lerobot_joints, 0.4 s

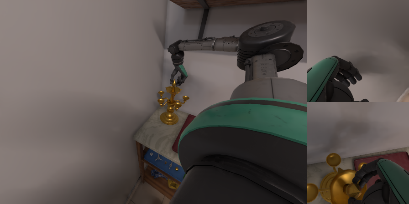R joints -15 117 2 77 100 -84 114, 406 -614 320, 24 24 -94, -48 -81 -33, 26, tips 15 27 124, 24 69 125, 6 67 125, -10 40 66, -21 39 60. L joints -41 12 0 132 3 -54 6, 268 230 -13, -3 4 -100, -100 5 3, 39, tips 15 -20 124, 21 -74 125, 4 -74 126, -12 -75 122, -28 -76 109. Torso joints 378. Base. Head -46 34. Camera 71 -64 604, 57 -59 -57, -72 -70 1
{"right_j1.pos": -14.6, "right_j2.pos": 116.5, "right_j3.pos": 1.8, "right_j4.pos": 77.4, "right_j5.pos": 100.5, "right_j6.pos": -84.2, "right_j7.pos": 114.4, "right_grip.pos": 27, "right_thumb_x.pos": 15.0, "right_thumb_y.pos": 27.0, "right_thumb_z.pos": 124.0, "right_index_x.pos": 23.7, "right_index_y.pos": 69.3, "right_index_z.pos": 125.2, "right_middle_x.pos": 5.9, "right_middle_y.pos": 66.8, "right_middle_z.pos": 125.3, "right_ring_x.pos": -9.9, "right_ring_y.pos": 39.9, "right_ring_z.pos": 65.5, "right_little_x.pos": -21.4, "right_little_y.pos": 39.1, "right_little_z.pos": 59.5, "left_j1.pos": -41.1, "left_j2.pos": 11.8, "left_j3.pos": 0.2, "left_j4.pos": 131.8, "left_j5.pos": 2.9, "left_j6.pos": -54.3, "left_j7.pos": 6.3, "left_grip.pos": 41, "left_thumb_x.pos": 14.8, "left_thumb_y.pos": -19.6, "left_thumb_z.pos": 124.3, "left_index_x.pos": 21.0, "left_index_y.pos": -73.6, "left_index_z.pos": 125.4, "left_middle_x.pos": 4.1, "left_middle_y.pos": -73.6, "left_middle_z.pos": 125.5, "left_ring_x.pos": -12.4, "left_ring_y.pos": -74.6, "left_ring_z.pos": 121.7, "left_little_x.pos": -27.6, "left_little_y.pos": -76.5, "left_little_z.pos": 109.2, "t1.pos": 377.8, "forward.pos": 0.0, "left.pos": 0.0, "turn_left.pos": 0.0, "pan.pos": -45.8, "tilt.pos": 34.1}

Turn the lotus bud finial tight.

{"right_j1.pos": -15.8, "right_j2.pos": 117.1, "right_j3.pos": 2.3, "right_j4.pos": 76.8, "right_j5.pos": 101.3, "right_j6.pos": -84.8, "right_j7.pos": 117.1, "right_grip.pos": 9, "right_thumb_x.pos": 17.2, "right_thumb_y.pos": 50.2, "right_thumb_z.pos": 116.5, "right_index_x.pos": 21.7, "right_index_y.pos": 55.9, "right_index_z.pos": 121.6, "right_middle_x.pos": 5.6, "right_middle_y.pos": 52.9, "right_middle_z.pos": 119.6, "right_ring_x.pos": -9.8, "right_ring_y.pos": 40.1, "right_ring_z.pos": 60.3, "right_little_x.pos": -20.4, "right_little_y.pos": 39.6, "right_little_z.pos": 55.7, "left_j1.pos": -41.1, "left_j2.pos": 11.9, "left_j3.pos": 0.2, "left_j4.pos": 131.8, "left_j5.pos": 2.9, "left_j6.pos": -54.4, "left_j7.pos": 6.3, "left_grip.pos": 41, "left_thumb_x.pos": 14.8, "left_thumb_y.pos": -19.3, "left_thumb_z.pos": 124.5, "left_index_x.pos": 20.9, "left_index_y.pos": -73.8, "left_index_z.pos": 125.5, "left_middle_x.pos": 4.1, "left_middle_y.pos": -73.7, "left_middle_z.pos": 125.2, "left_ring_x.pos": -12.5, "left_ring_y.pos": -75.0, "left_ring_z.pos": 121.7, "left_little_x.pos": -27.5, "left_little_y.pos": -76.6, "left_little_z.pos": 109.1, "t1.pos": 377.8, "forward.pos": -0.1, "left.pos": 0.0, "turn_left.pos": 0.0, "pan.pos": -45.7, "tilt.pos": 34.1}
